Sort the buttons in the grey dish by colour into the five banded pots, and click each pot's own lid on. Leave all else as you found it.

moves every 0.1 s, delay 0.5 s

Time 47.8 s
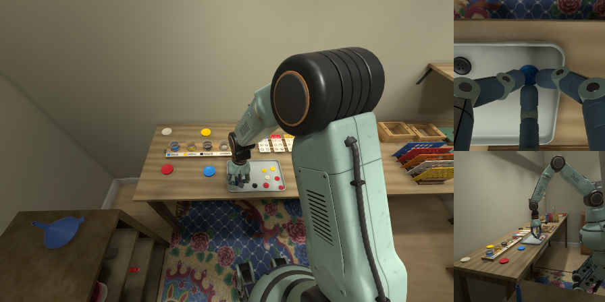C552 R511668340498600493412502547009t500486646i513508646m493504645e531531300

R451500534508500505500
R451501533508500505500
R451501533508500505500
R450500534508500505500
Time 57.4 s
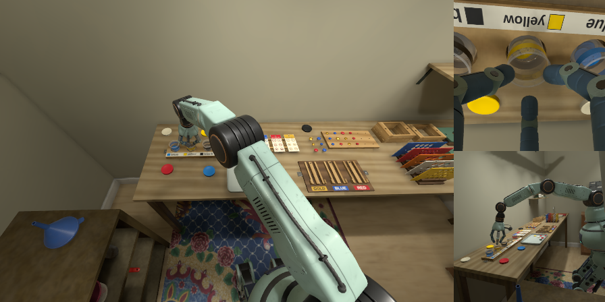C552 R452663395488598518409482538033t500475646i521512646m479512646e505573315

R547500469496501498500
R550500466496501498500
R551500465496502497500
R550500465496502497500
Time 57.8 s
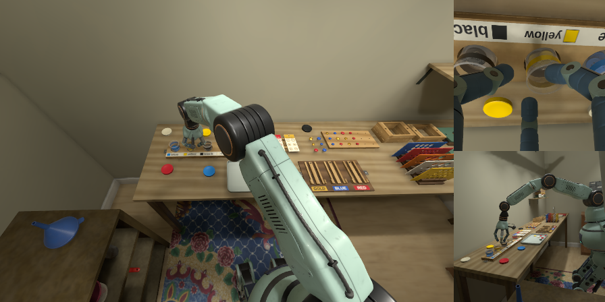C552 R460662389489598517409483539035t500474646i522513646m478513647e508564313

R550501466496502497500
R550501467496502498500
R551500466495501498500
R550500466496501497500
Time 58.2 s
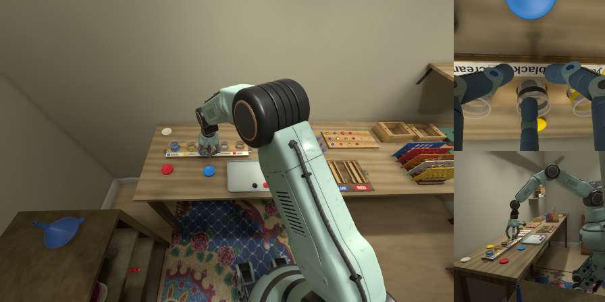C552 R480662376492599513410487541035t500474646i522513646m478513647e518547309

R549502467496501497500
R548506468496502497500
R545512470496502498500
R535519477497501498500
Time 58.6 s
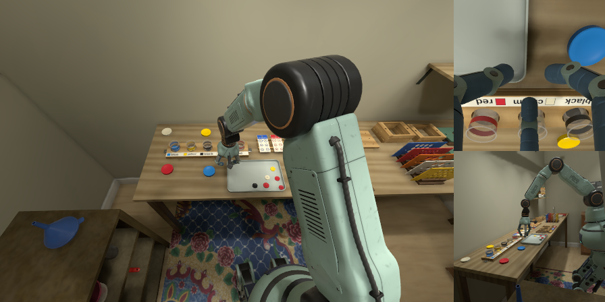C552 R503662361495600508411492544035t500474646i522513646m478513647e528535303

R523524485
R511522493499500499500
R504517497
R501509499
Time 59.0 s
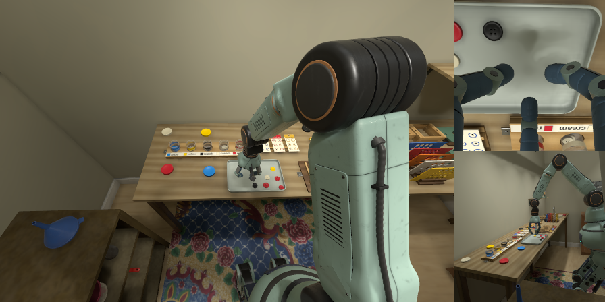C552 R521663348498600504411497546035t500474646i522513646m478513647e537528298

hold
hold
R500506501t500505500i496498500m504497500
R501512501499500500500
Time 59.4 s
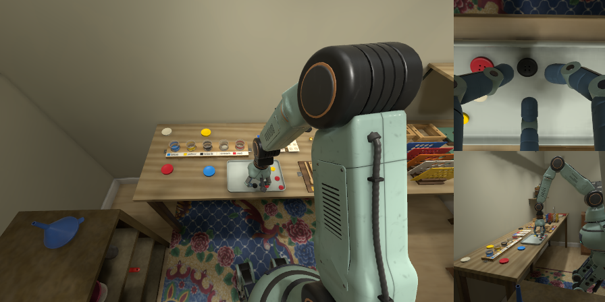C552 R533672340500600501412499547035t500474646i522513646m478513647e540531302

R501513500t500505500i496498500m504497500
R501509500t500505500i496498500m505498500
R500505499t500504500i496498500m505498500
Rt500504500i496497500m504498500
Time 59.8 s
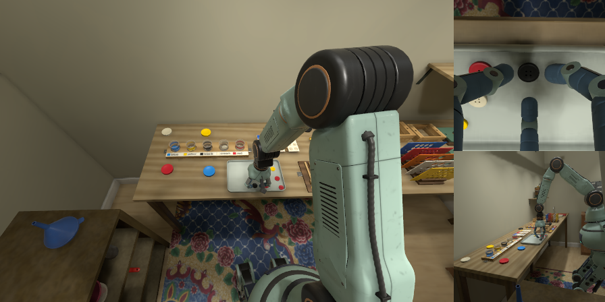C552 R533674340500600501412500547035t500475646i522513646m478513647e540532304

Rt500505500i496497500m502499500
Rt500502499i497498498m504498498
Rt500504497i494496496m507496496
hold
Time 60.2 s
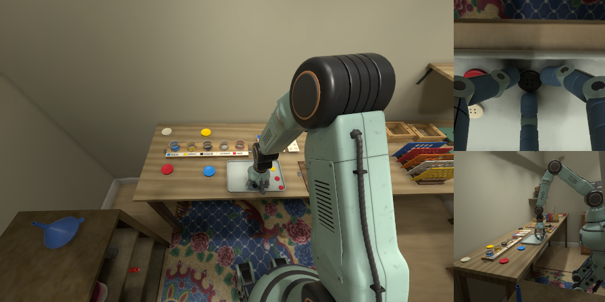C552 R533679341500600500412500547022t500482646i517510646m484509647e540536307

Ri495498498
R500501500t500502499i496498498
R500497500t500502500i495497498m505497498
R500490500t500503499i494497497m506497497
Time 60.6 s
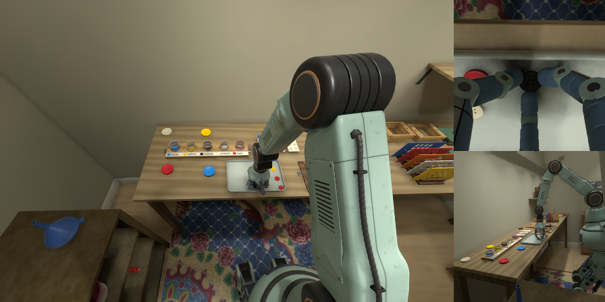C552 R533679340500600500412500547018t500484646i515509646m485509646e540536307

R499479501t500505498i493496497m507496497
R496471503
R487466512501500500500
R477468522
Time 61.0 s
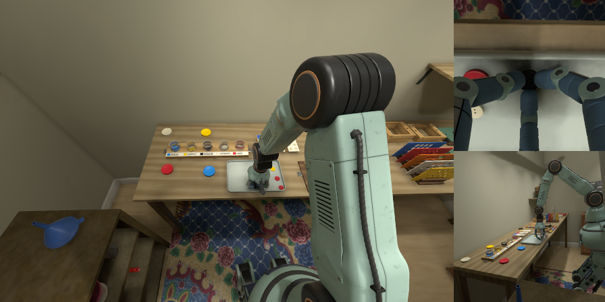C552 R533678340500600500412500547011t500486644i513507644m488506644e540536307

R467479531
R460490537501500501500
R458497539
R458499540501500501500
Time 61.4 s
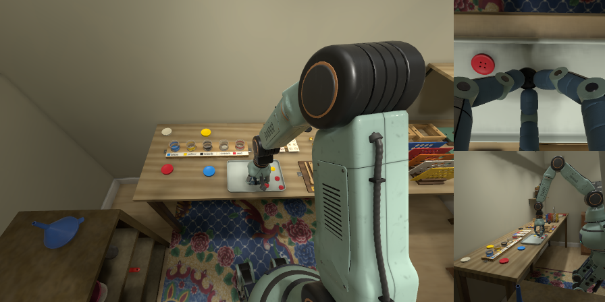C552 R532669342500600500412500547011t500486645i512507645m489506645e540530302

R458501539502500501500
R457501540
R458500540
R459500539502500501500
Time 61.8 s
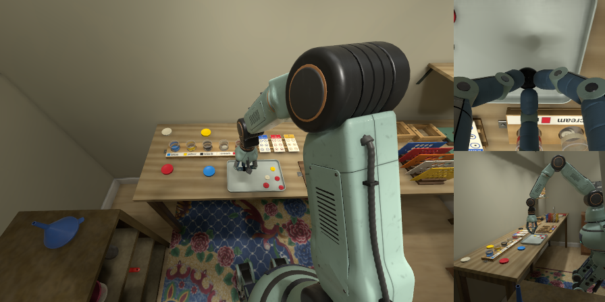C552 R517661356499600501412499547011t500486645i512507645m489506645e536530300

R459500538
R460500537502500501500
R465502533
R472505527
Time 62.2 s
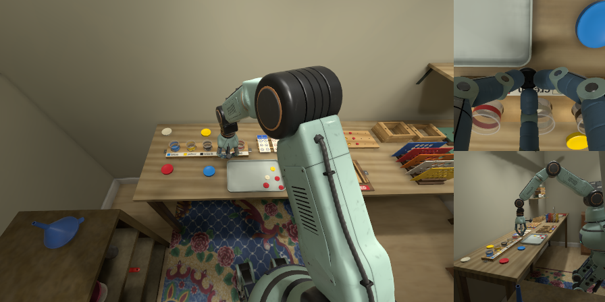C552 R501661371499600503412498547011t500486645i512507645m489506645e527541308

R482507518
R490508510
R496506505501500501500
hold
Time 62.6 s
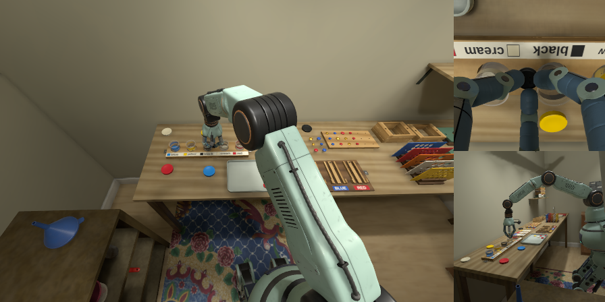C552 R481661389499600504412497547011t500486645i512507645m489506645e518558315

R500500500
hold
hold
R500499501t500501499i497499498m502499498
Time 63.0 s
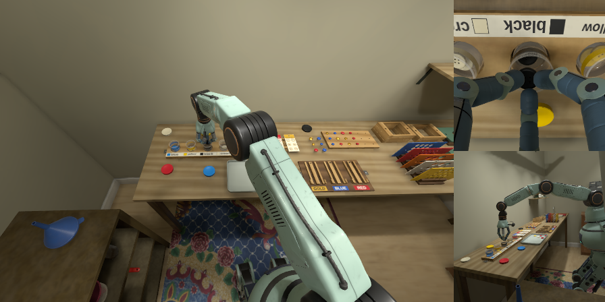C552 R474664396498600504412496547011t500486645i512507645m489506645e513573319

R500498501t500494500i505503500m495503500
Rt500489502i510506502m489506502
Rt500490502m489507503
Ri507504502
R501500499m497502500
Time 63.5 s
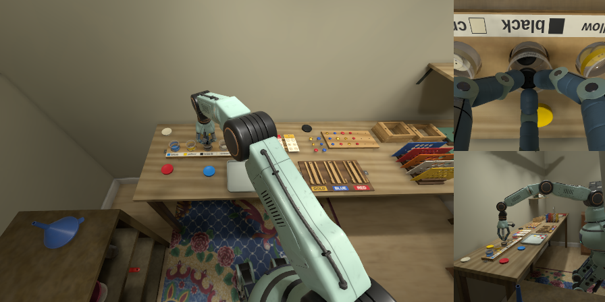C552 R474664396498600505412496547011t500486645i512507645m489506645e513573320

R507497495
R515494491
R525494485
R535497479499500500500
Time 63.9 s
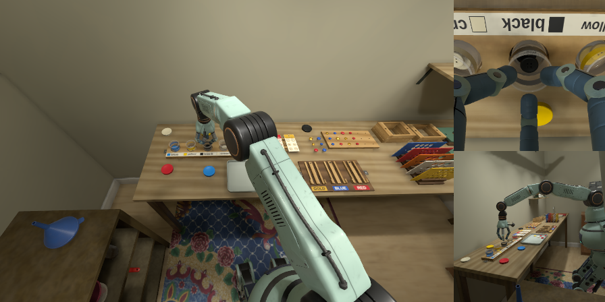C552 R474664396498600505412496547029t500476646i519511646m481511646e513573320

R545499474
R551499470499500499500
R554500468498500499500
R555501467498500499500
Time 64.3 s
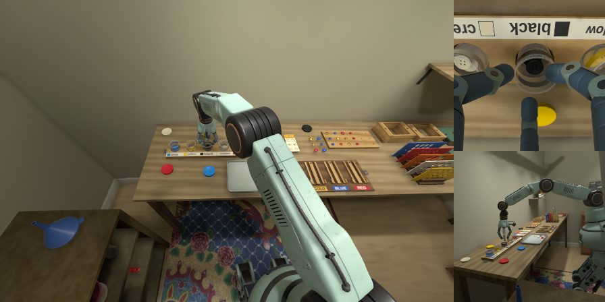C552 R477662394498600505412496547035t500475647i522513647m478513646e515568319

R555500467498500499500
R554500467498500499500
R555501467
R554501468498500498500
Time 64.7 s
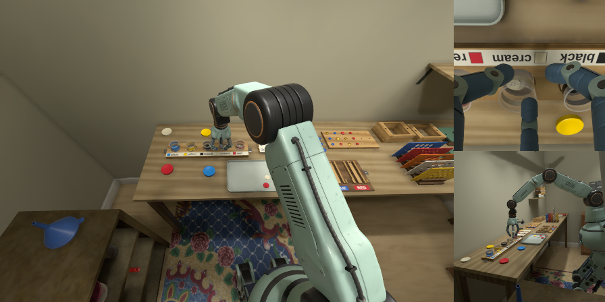C552 R495662383498600505412496547035t500475647i522513647m478513646e524550314

R552505469
R549511471
R538519477
R525524485499500499500
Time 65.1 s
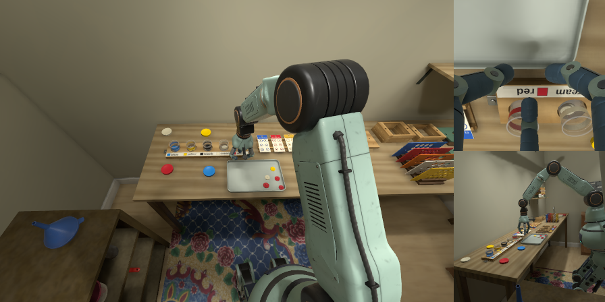C552 R516662371498600503412497547035t500475647i522513647m478513646e536538308

R513523492
R505517498
R501509500
R500503500
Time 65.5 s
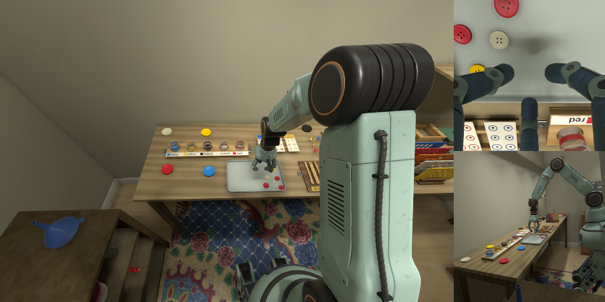C552 R542664355499600501412499547035t500475647i522513647m478513646e546531303

hold
R500500500
R500501500t500505500i495497500m504498501
R500506500
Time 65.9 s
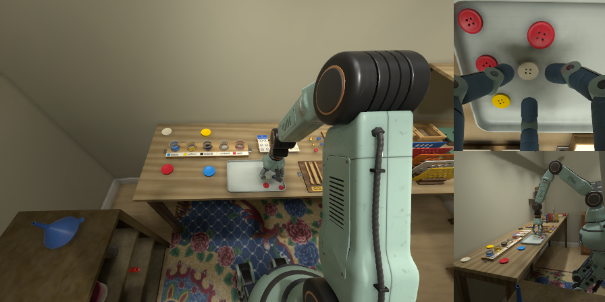C552 R549673351500600501412500547035t500475647i522513647m478513646e549535307

R501511501499500500500t500506500i495497500m504497500
R501512501t500505500i495497500m505497500
R500510500t500505500i495497500m505497500
Rt500505500i495497500m505497500
Rt500502499i498499499m502499499
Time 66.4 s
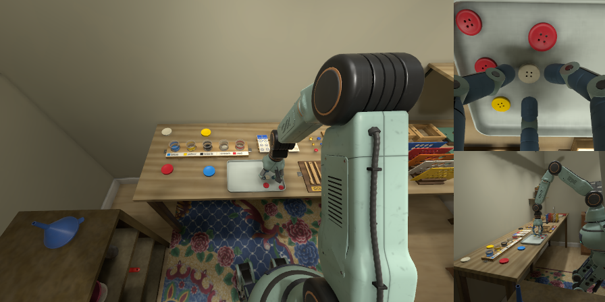C552 R549674351500600501412500547031t500477647i520512647m479512647e549536308

Rt500505497i494497496m506497496
R500503500t500506497i493496496m508496496
Rt500505498
Rt500503499i495497498
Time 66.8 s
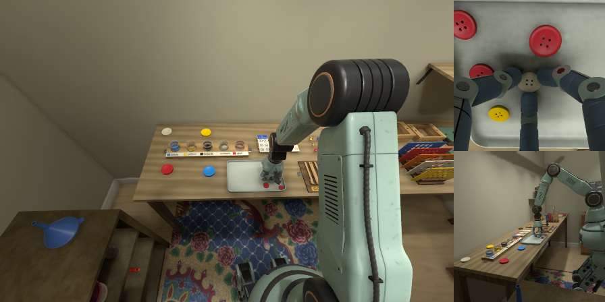C552 R549678351500600500412500547020t500483647i515509647m484509647e549539310

Ri494497497m506496497
R500502499t500504498m507496496
R500497499i492496496m508495496
R500490499
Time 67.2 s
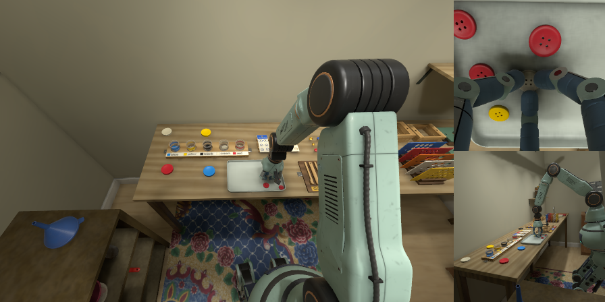C552 R549678352500600500412500547011t500487645i512507645m488508645e549539311

R499479501
R495471504
R485466512
R475467522
R465478531
R458491536
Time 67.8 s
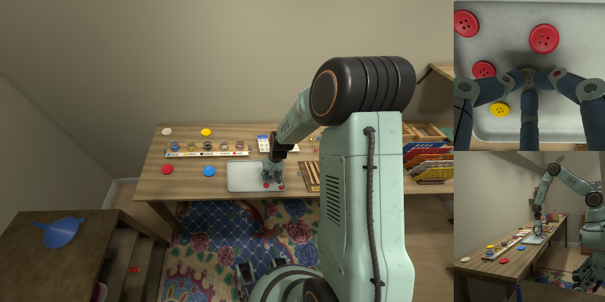C552 R549675351500600500412500547011t500486645i511507645m488507645e549537309

R455498538
R455500539
R455500538
R455501538
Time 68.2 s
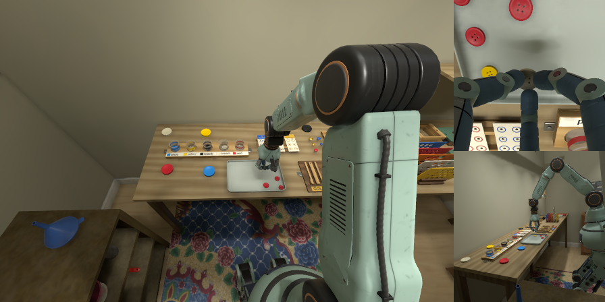C552 R541662358500600500412500547011t500486645i511507645m488507645e546531304

R456501538
R458501536
R464502531
R471504525
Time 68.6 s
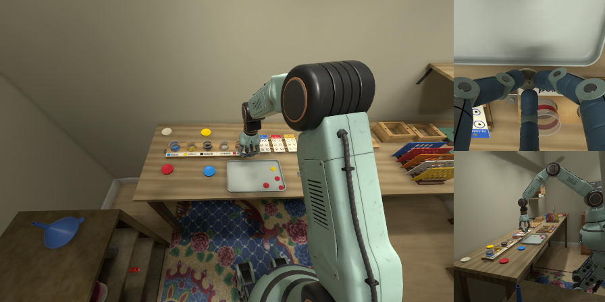C552 R522661374501600499412501547011t500486645i511507645m488507645e538540310

R481508517
R489510510
R496507504
R499502501
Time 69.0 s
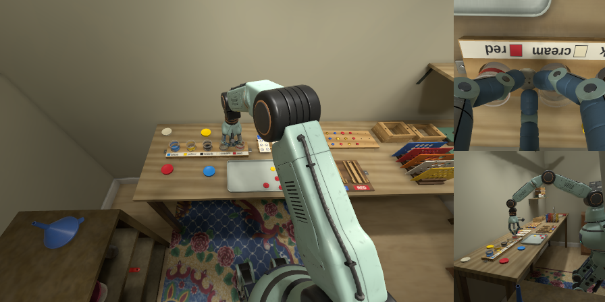C552 R503661390501600499412501547011t500486645i511507645m488507645e528555317

hold
hold
R500499500t500504498i494496497m506497497
Rt500498499i501500499m500500499
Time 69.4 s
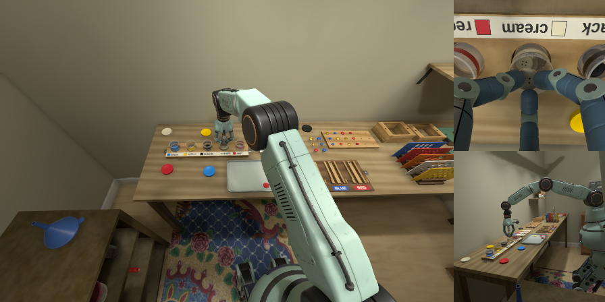C552 R496664397500600499412501547011t500486645i511507645m488507645e523567322

R500499500t500491501i508505501m493504501
Rt500489502i511506502m490506502
hold
R501499500500501500500t500496500i505503501m495503501
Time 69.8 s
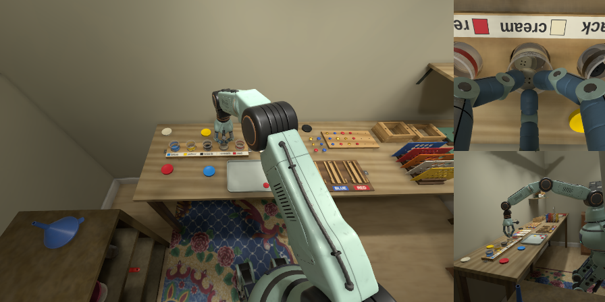C552 R496664397500600500412500547011t500486645i511507645m488507645e523567322

R507496496500502500500t500499500
R515494492500503500500
R525494487500504500500
R534496482500506500500
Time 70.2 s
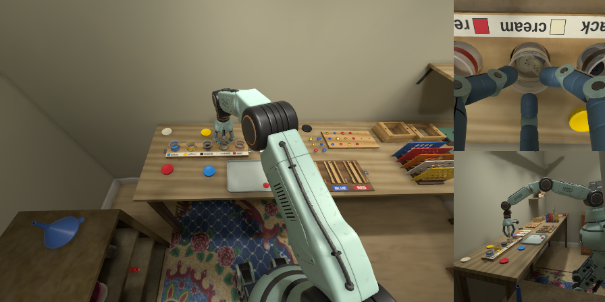C552 R496664397500600500412500547028t500477647i519511646m481511646e523567322

R544498476500509500500
R551499472500510500500
R554500470500511500500
R554500471499511500500
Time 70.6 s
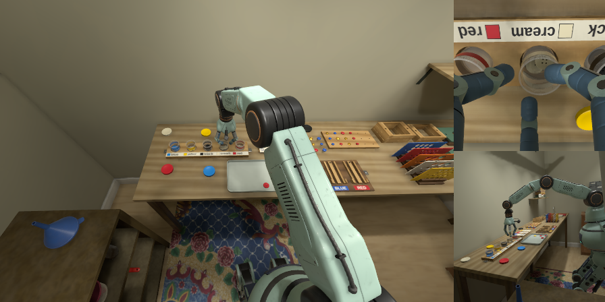C552 R500662394500600500413500550034t500475647i522513647m478512647e525563321

R553500471499510500500
R553501471500510499500
R552506472500511499500
R548512474499510500500
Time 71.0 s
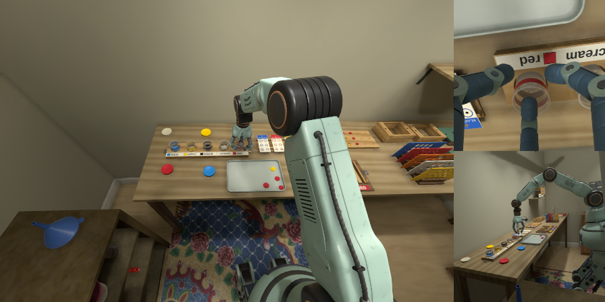C552 R520662384500600501421499561034t500475647i522513647m478512647e534549316

R537519480499508500500
R524524487499506499500
R512522493
R505517497
